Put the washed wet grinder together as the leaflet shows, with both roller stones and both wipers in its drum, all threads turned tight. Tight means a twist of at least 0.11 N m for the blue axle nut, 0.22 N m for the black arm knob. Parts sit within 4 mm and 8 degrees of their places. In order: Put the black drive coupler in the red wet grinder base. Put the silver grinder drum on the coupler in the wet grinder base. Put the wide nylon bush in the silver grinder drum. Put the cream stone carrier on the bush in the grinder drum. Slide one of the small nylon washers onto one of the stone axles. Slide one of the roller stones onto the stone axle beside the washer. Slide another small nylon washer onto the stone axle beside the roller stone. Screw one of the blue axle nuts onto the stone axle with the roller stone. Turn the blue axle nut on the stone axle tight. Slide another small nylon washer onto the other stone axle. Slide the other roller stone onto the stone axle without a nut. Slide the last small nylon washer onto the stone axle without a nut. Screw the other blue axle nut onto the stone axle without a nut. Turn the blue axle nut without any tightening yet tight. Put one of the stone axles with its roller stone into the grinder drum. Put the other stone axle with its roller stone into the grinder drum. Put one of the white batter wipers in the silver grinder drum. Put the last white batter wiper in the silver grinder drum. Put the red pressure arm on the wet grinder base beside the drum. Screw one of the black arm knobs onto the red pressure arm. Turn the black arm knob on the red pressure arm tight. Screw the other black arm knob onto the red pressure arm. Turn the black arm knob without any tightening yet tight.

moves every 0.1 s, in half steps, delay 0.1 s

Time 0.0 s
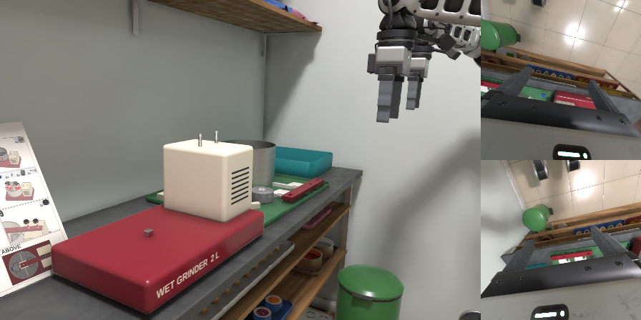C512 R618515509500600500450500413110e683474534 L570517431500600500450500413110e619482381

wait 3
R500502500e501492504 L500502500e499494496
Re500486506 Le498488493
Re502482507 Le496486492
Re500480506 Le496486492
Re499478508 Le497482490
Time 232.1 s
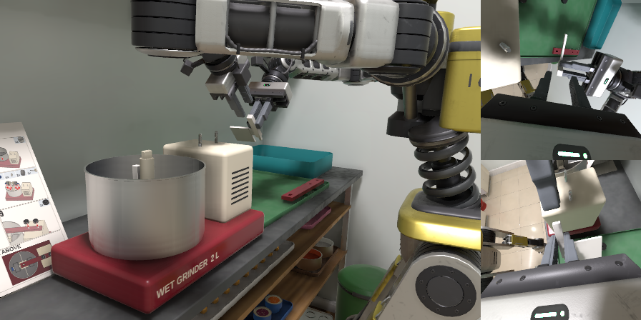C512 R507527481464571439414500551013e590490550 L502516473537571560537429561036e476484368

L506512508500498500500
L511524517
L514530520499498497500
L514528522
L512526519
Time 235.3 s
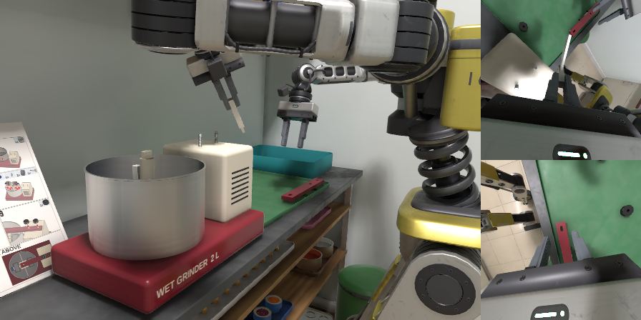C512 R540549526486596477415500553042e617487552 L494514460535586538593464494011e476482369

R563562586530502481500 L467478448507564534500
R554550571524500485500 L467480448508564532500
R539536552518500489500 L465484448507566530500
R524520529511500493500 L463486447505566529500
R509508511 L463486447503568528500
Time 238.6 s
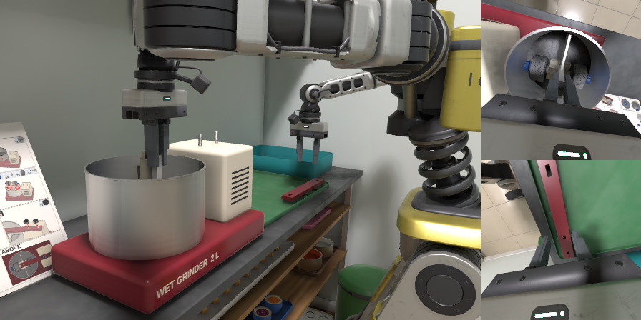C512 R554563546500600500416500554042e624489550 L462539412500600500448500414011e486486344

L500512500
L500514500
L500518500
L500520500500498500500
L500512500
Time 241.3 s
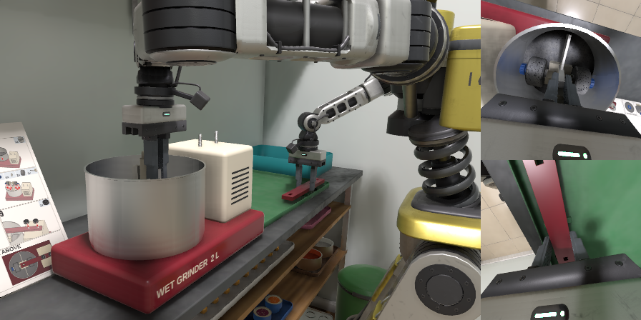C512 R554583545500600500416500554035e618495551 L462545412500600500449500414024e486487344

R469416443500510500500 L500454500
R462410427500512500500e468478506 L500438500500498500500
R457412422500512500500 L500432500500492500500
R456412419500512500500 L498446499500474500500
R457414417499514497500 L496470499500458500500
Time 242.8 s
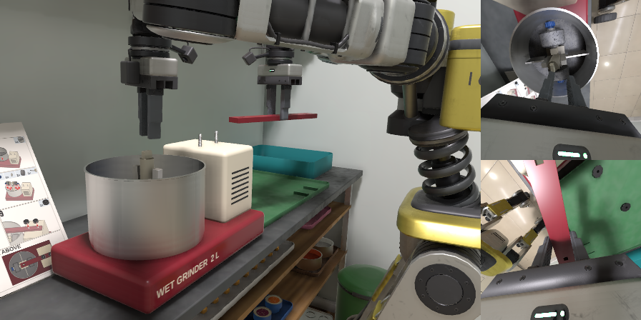C512 R521522483500600501439500579035e566473539 L460525410497600502565504424025e487482343

R487498476 L496492499504430501500
L495494496504428499500
L495494496504428499500e504492495
L495494496504428499500
L495492496504428499500
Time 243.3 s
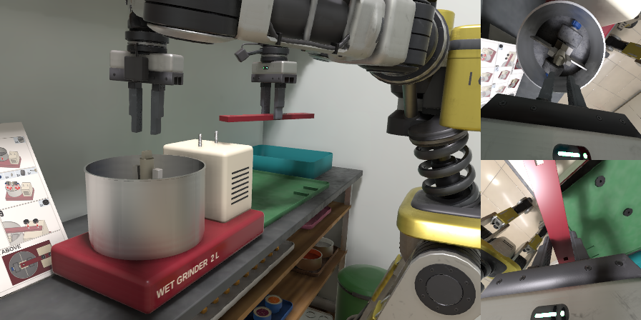C512 R518522477500600500441500581035e560472535 L458523410495600503598505481025e487481342

L495494496504428499500
L495494496504430499500
L495492496506430500500
L494492498506428500500
L494494498506428500500
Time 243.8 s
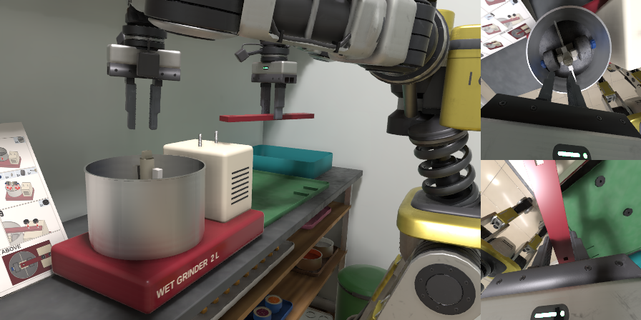C512 R518522477500600500441500581035e560472535 L457521409493600504588504547025e488481341

L495494496504434499500
L497494497504442499500e503490497
L496496499504456499500
L498496499503470499500
L499498497501484498500
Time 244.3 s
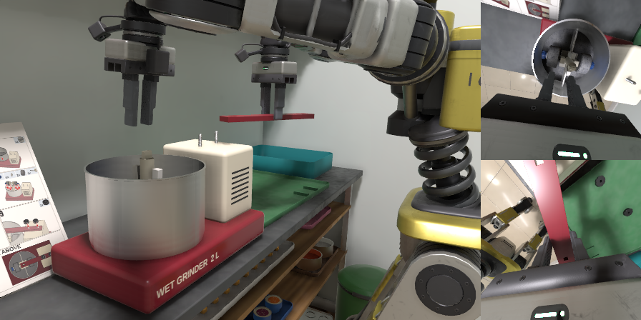C512 R518522477500600500441500581035e560473535 L456520408491599504549501587025e488480340

hold
R500500500
hold
B500500501
B500500509
B500500523
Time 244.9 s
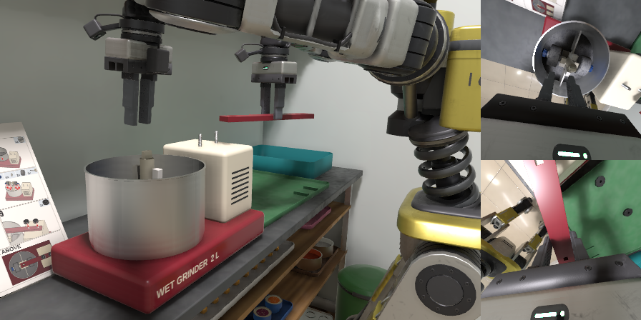C512 R518522477500600500441500581035e560473535 L456520407491600504542500591025e488479340

B500500539
R499498497 B500500553
L501500496 B500500563
B500500568
R501500498 B500500568
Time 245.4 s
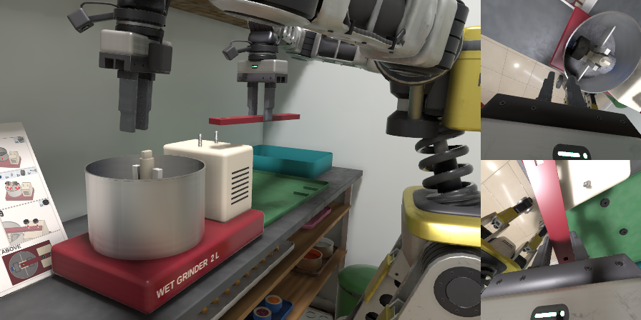C512 R509522463500600500427500569035e543473529 L461520383491600502525500597025e503480325

B500500564
R500500500 B500500557
B500500545
L499500502 B500500531
B500500514
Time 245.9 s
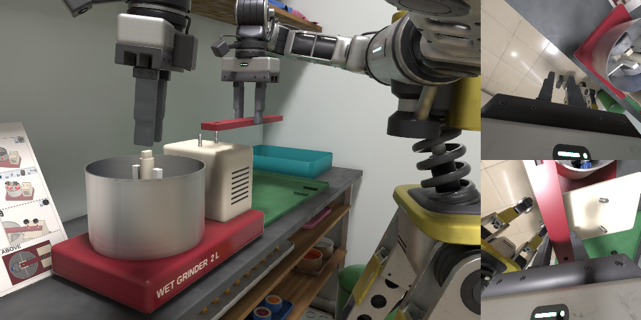C512 R503522445500600500414499552035e520473516 L473520357490600501505500600025e527480309

R501498504 L499500504
hold
hold
R501500498
hold
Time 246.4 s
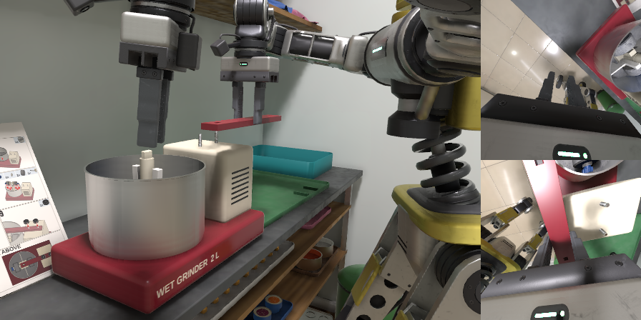C512 R503522444500600500414500551035e518473514 L473520356491600500503500600025e530479307

hold
R482500498
R461502495
R441504492
R427504492
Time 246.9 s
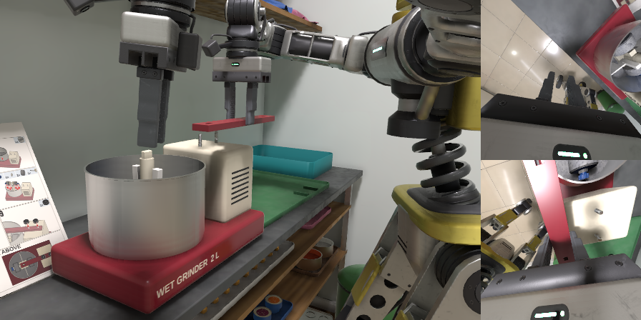C512 R497522443500600500414500551035e518473513 L473520356491600500503500600025e530479307

R419504491
R419504491
R425504491
R435504492
R458512494
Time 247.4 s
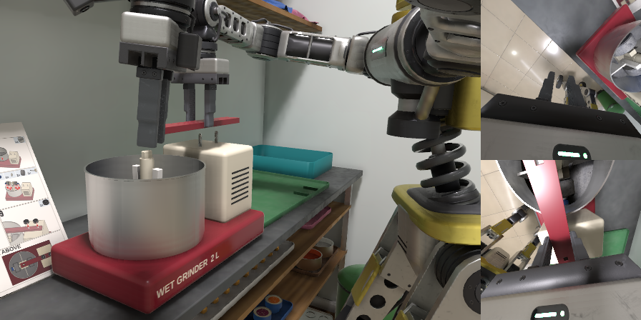C512 R477524441500600500414500551035e513475503 L473520356490600500503500600025e530479307

R478520497
R492520499
R498514499
R500512500
R500512500
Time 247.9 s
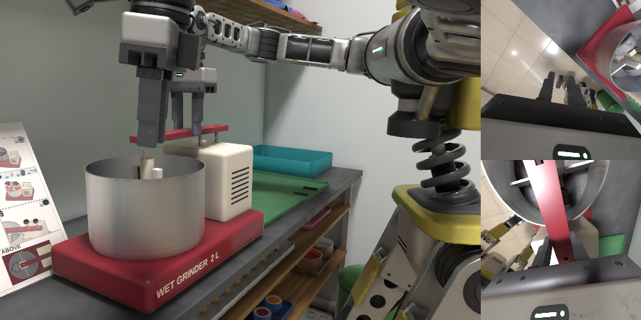C512 R472528440500600500414500551035e512477500 L473520356490600500503500600025e530479307

hold
hold
hold
R500506500
R500514500
R502518501
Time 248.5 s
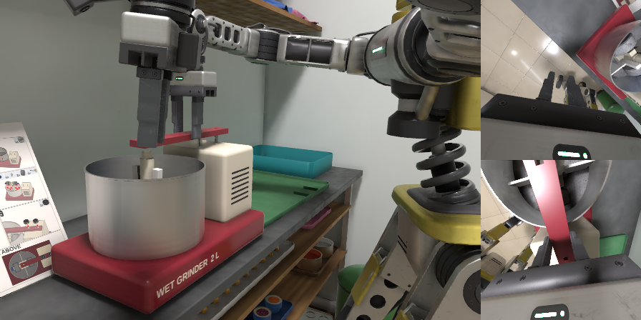C512 R472530440500600500414500551035e512478500 L473520356491600500503500600025e530479307

R502518501
R500518500
R500516500
R500508500
R500502500
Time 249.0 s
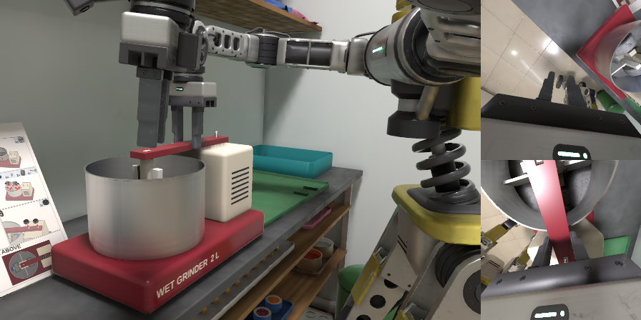C512 R472535440500600500414500551035e512481500 L473520356491600500503500600025e530479307

hold
hold
R500502500500500500514
hold
hold
hold
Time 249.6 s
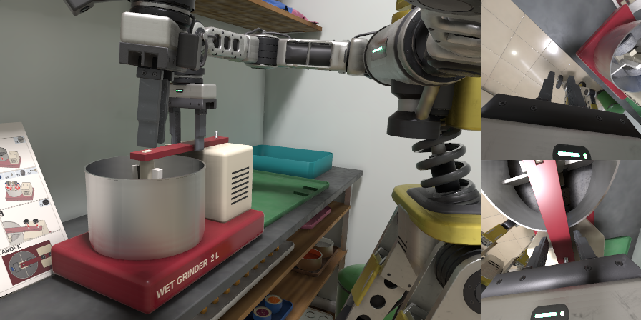C512 R472535440500600500414500551049e512481500 L473520356491600500503500600025e530480307

R500488500
R501466503
R504450518500506500500
R510448546500512500500
R512456576498518499500
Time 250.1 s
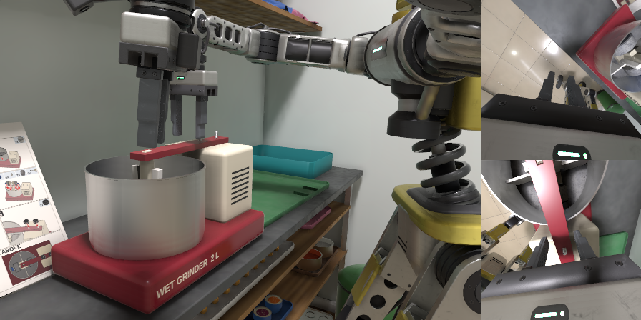C512 R473528443500600500415499553049e513478501 L473520356491600500503500600025e530479307

R518468600499526497500
R520486613501530498503
R521504617500530500500
R521522615500530500500
R521540609501530498500
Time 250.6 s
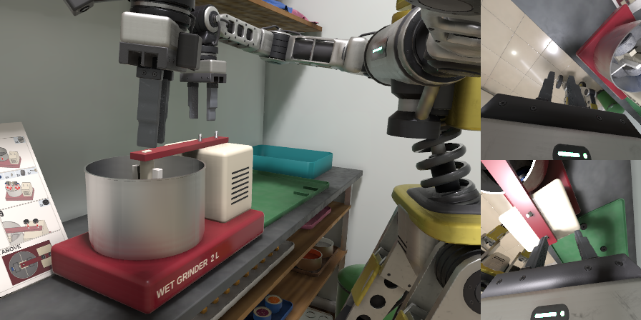C512 R477523471499600499431500573052e523476523 L473520356491600500503500600025e530479307

R519556604501528498500e559520563
R518566600500528500500
R519568598502526501500
R518570595503526499500
R518572595501526498500
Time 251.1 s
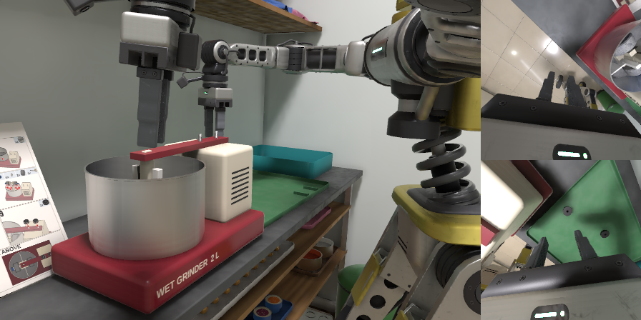C512 R483539499500600500453500588052e539482540 L473520356491600500503500600025e530480307

R518572595500528500500
R518570595500528500500
R518570595500526500500
R518570595502526501500
R517572597502526501500
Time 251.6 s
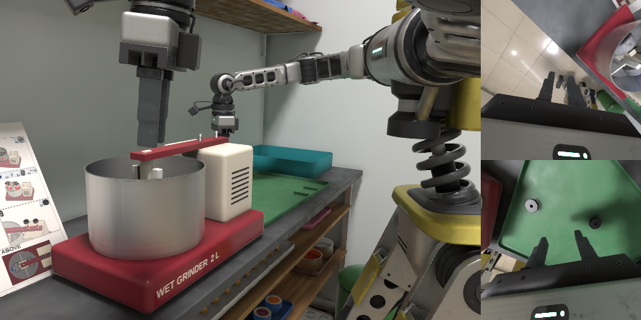C512 R487559525501600500477501597052e553490548 L473520356490600500503500600025e530480307

R517568593500526500500
R515562584500524500500
R512550568501518503500e506506502
R509536548501514503500e502504501
R505518529500508500500
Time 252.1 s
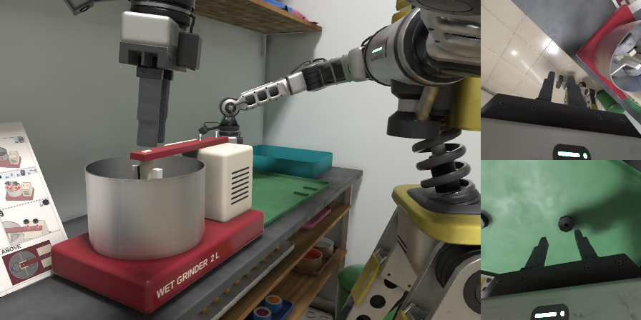C512 R491575547500600500497500600052e558494550 L473519356490600500503500600025e530480307

R502508511
hold
hold
hold
R492512499
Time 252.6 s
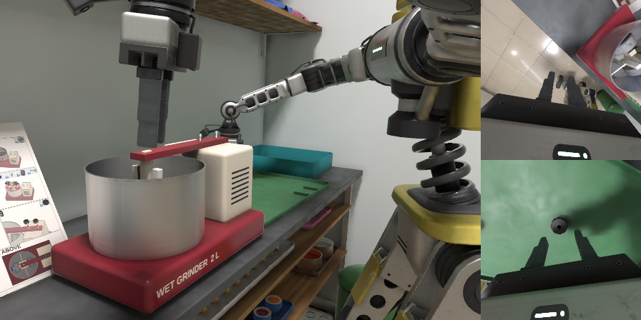C512 R491577549500600500500500600052e558495550 L473520356491600500503500600025e530479307

R484524499
R484534499
R488536498
R496534499
R498526499
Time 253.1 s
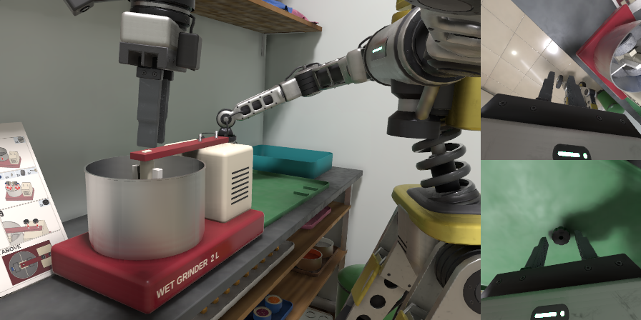C512 R488585549500600500500500600052e553498547 L473520356491600500503500600025e530479307

R500514500502500501500
hold
hold
R501500503500500500460
R499500502500500500460
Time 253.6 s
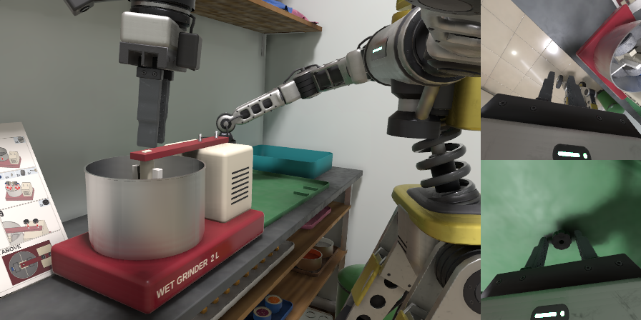C512 R488587549500600500500500600052e552500547 L473520356490600500503500600025e530479307

R500500500500500500460
R501500498500500500490
R500500500500500500490
R500500500500500500490
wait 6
R501476498500498500500
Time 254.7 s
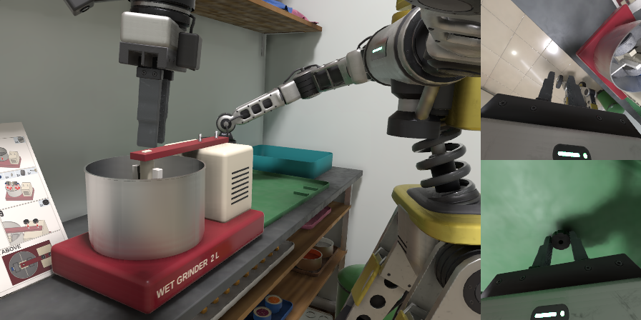C512 R488587549500600500500500600033e552500547 L473520356491600500503500600025e530479307

R498452493500492500500
R494438475500474500500
R492438455500454500500
R491440440500440500500
R491442433500432500500
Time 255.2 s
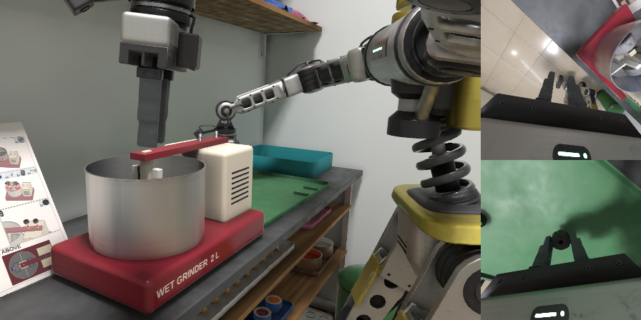C512 R487575544500600501481499598033e555495549 L473520356491600500503500600025e530479307

R488444430498430499500
R488444430498430499500
R488442430501428498500e479476493
R488442430501428498500
R488442430498430499500
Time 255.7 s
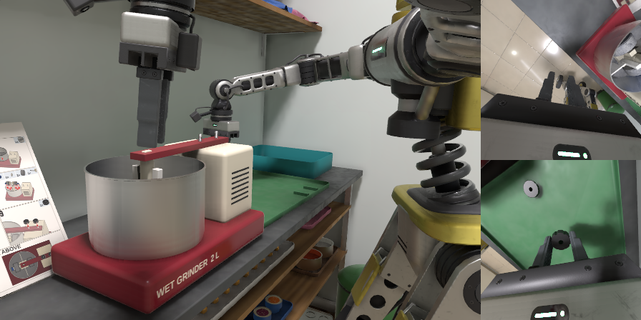C512 R485560525499600500424499565033e552490548 L473520356491600500503500600025e530480307

R489444433498430499500
R489444433500430500500
R488444430500430500500
R488442430500428500500
R490442431500428500500
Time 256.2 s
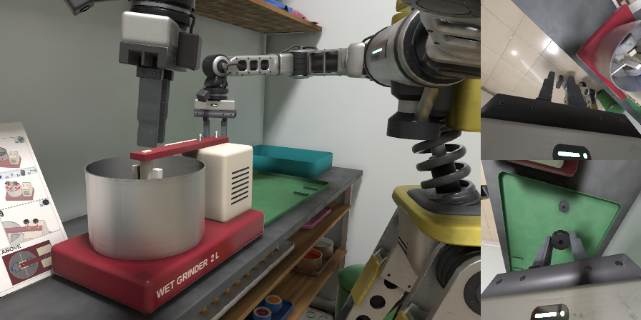C512 R482544506500600500400500504033e544485543 L473520356491600500503500600025e530480307

R490442431500430500500
R488444430500430500500e461472467
R488448430500430500500e458472462
R488452430500430500500e461476461
R489460428500428500500e460480457
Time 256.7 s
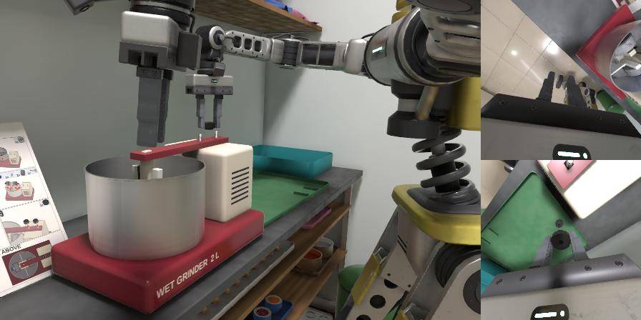C512 R479528487499600500419500441033e533478535 L473519356490600500503500600025e530479307

R488468426500428500500
R488476424500430500500
R487484421500430500500
R487492421500430500500
R487498421500430500500
